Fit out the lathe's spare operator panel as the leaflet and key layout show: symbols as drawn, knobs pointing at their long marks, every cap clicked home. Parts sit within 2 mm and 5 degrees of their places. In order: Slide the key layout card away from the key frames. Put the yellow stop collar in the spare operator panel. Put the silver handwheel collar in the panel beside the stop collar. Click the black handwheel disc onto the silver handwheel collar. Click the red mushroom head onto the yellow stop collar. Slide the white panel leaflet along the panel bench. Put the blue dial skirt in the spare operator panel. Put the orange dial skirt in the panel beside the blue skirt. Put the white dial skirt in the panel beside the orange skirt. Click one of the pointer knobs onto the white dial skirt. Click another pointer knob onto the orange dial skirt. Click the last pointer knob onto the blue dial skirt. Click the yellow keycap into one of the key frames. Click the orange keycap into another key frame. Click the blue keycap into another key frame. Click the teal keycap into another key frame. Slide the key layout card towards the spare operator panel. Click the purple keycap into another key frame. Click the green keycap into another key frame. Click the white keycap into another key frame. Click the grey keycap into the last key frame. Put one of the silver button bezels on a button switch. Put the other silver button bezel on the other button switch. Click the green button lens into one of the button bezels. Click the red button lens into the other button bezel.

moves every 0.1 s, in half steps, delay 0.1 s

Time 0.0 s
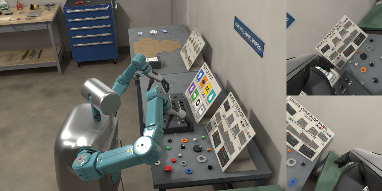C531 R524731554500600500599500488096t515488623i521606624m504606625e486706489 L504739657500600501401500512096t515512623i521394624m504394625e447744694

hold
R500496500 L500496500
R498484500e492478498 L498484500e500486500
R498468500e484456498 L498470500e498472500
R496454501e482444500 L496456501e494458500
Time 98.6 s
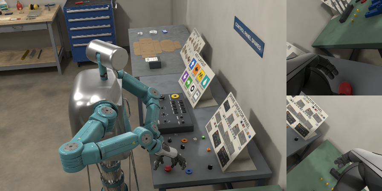C531 R508741499500600500600500505096t515488623i521606624m504606625e417691469 L511806571500600500411500545046t515484624i524422625m507422625e493748656

hold
hold
L501512504
L502526509
L502538507
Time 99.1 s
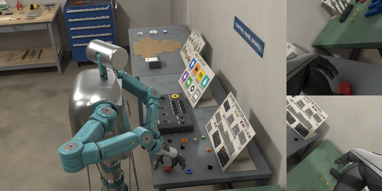C531 R508741499500600500600500505096t515488623i521606624m504606625e417691469 L511807572500600500411500545046t515484624i524422625m507422625e493748656

L501542502
L500536500
L498522500
L500508500
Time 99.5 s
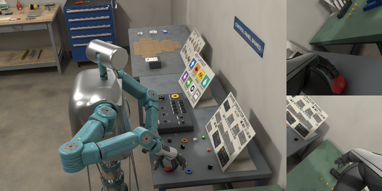C531 R508741499500600500600500505096t515488623i521606624m504606625e417691469 L511815572500600500411500545046t515484624i524422625m507422625e491751656

L500502500
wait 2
Lt500495500i500504500m500505500
hold
Lt500495500i500504500m500505500
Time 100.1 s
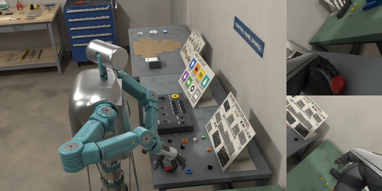C531 R508741499500600500600500505096t515488623i521606624m504606625e417691469 L511816572500600500411500545044t515483624i524423625m507423625e490752656

Lt500496500i500504500m500505500
Lt500496500i500504500m500505500
Lt500501500i500504500m499500500
L500492502t500499500i500499500m500501500
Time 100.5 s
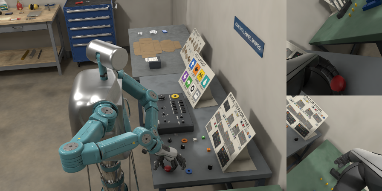C531 R508741499500600500600500505096t515488623i521606624m504606625e417691469 L511816572500600500411500545035t515479624i524428625m507429626e490752656

L501478502t500494499i500501500m500503499e512486503
L503466513500498500500t500494499
L506462532500496500500i500502500
L508466551500496500500
